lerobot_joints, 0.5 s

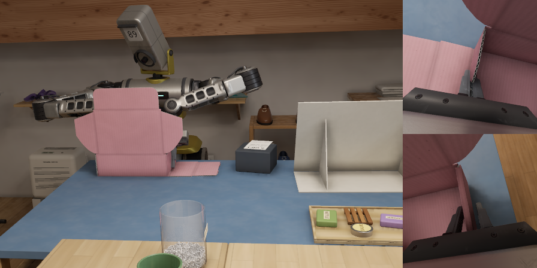R joints 86 38 -84 121 -120 89 -101, 458 -108 32, 50 1 -87, 3 -100 0, 30. L joints 111 39 -114 121 -110 70 -92, 454 132 20, 46 1 -89, 3 -100 0, 2. Torso joints 273. Base. Camera 2056 504 537, -96 -16 -24, -15 99 -4
{"right_j1.pos": 85.6, "right_j2.pos": 38.5, "right_j3.pos": -83.8, "right_j4.pos": 120.5, "right_j5.pos": -120.4, "right_j6.pos": 89.3, "right_j7.pos": -100.9, "right_grip.pos": 27, "left_j1.pos": 111.1, "left_j2.pos": 39.0, "left_j3.pos": -114.1, "left_j4.pos": 121.2, "left_j5.pos": -109.8, "left_j6.pos": 69.6, "left_j7.pos": -91.6, "left_grip.pos": 2, "t1.pos": 273.1, "forward.pos": 0.0, "left.pos": 0.0, "turn_left.pos": 0.0}

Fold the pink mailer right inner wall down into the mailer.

{"right_j1.pos": 85.2, "right_j2.pos": 37.1, "right_j3.pos": -84.3, "right_j4.pos": 119.7, "right_j5.pos": -121.1, "right_j6.pos": 89.3, "right_j7.pos": -100.3, "right_grip.pos": 35, "left_j1.pos": 110.4, "left_j2.pos": 39.0, "left_j3.pos": -114.7, "left_j4.pos": 121.1, "left_j5.pos": -110.7, "left_j6.pos": 69.2, "left_j7.pos": -91.3, "left_grip.pos": 0, "t1.pos": 272.5, "forward.pos": 0.1, "left.pos": -0.1, "turn_left.pos": 0.0}
